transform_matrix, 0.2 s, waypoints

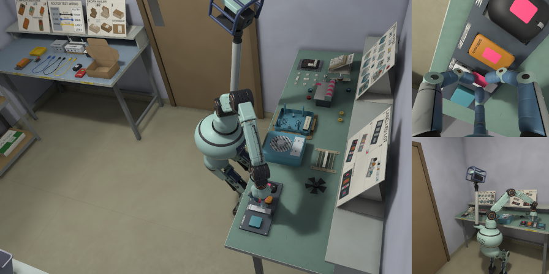R 354 -403 56, -6 0 -100, 99 15 -6, 22, tips 0 -19 131, 17 8 132, -17 8 131. Base. Camera 849 -1249 1569, -47 53 -71, 85 50 -18
matrix: -0.153 0.986 -0.059 0.354 0.988 0.153 -0.003 -0.403 0.006 -0.059 -0.998 0.056; gripper: 0.022; thumb: 0.000 -0.019 0.131; index: 0.017 0.008 0.132; middle: -0.017 0.008 0.131
base: 0.000 0.000 0.000

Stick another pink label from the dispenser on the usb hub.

matrix: -0.153 0.987 -0.057 0.355 0.988 0.153 -0.012 -0.427 -0.003 -0.058 -0.998 0.048; gripper: 0.018; index: 0.014 0.008 0.130; middle: -0.014 0.008 0.130
